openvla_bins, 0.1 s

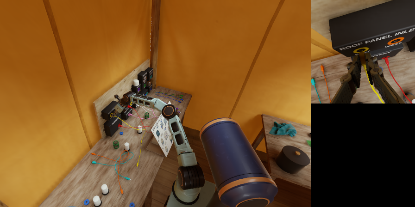R -343 92 1341, -54 50 67, 40 -55 73, 12. Base. Camera 1184, 5 -79 -61

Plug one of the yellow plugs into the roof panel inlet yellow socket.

126 127 129 128 128 128 0 128 128 128
